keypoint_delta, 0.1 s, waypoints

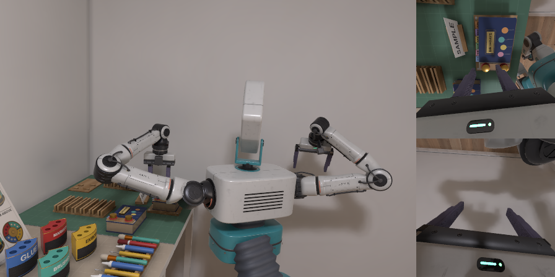R 508 354 1403, 12 82 55, -97 -1 23, 128. L -186 465 1265, 0 100 0, 100 0 1, 60. Base. Camera 561, 1 17 98, 100 -6 0

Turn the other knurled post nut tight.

R500499501500499498501501498 L500478500496500499505500499 B500500500
